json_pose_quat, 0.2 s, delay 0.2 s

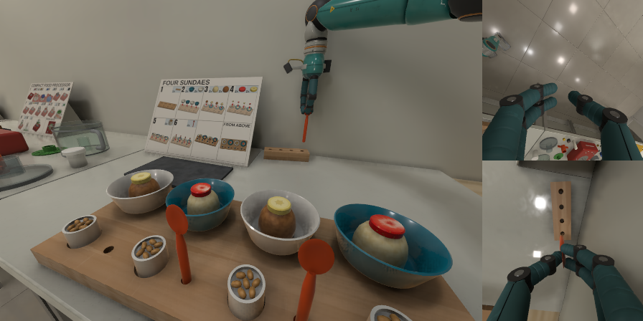R 478 -580 170, -1 -1 -100, 66 -75 1, 0, tips 0 -6 145, 12 5 147, -12 8 146. L 267 497 349, 20 16 -97, 48 84 24, 15, tips 0 17 145, 12 -16 146, -12 -16 147. Base. Head -40 22. Camera 179 -59 222, 71 -59 -37, -64 -77 0
{"right": {"position": [0.478, -0.580, 0.170], "rotation": [0.006, 0.936, 0.351, -0.005], "gripper": 0.000, "thumb": [0.000, -0.006, 0.145], "index": [0.012, 0.005, 0.147], "middle": [-0.012, 0.008, 0.146]}, "left": {"position": [0.267, 0.497, 0.349], "rotation": [0.078, 0.258, 0.957, 0.106], "gripper": 0.015, "thumb": [0.000, 0.017, 0.145], "index": [0.012, -0.016, 0.146], "middle": [-0.012, -0.016, 0.147]}, "base": [0.000, 0.000, 0.000], "head": [-0.695, 0.384]}

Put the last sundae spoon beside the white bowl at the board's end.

{"right": {"position": [0.477, -0.567, 0.186], "rotation": [0.005, 0.938, 0.347, -0.005], "thumb": [0.000, 0.011, 0.135], "index": [0.012, -0.010, 0.140], "middle": [-0.012, -0.006, 0.139]}, "left": {"position": [0.268, 0.497, 0.349], "gripper": 0.016}}
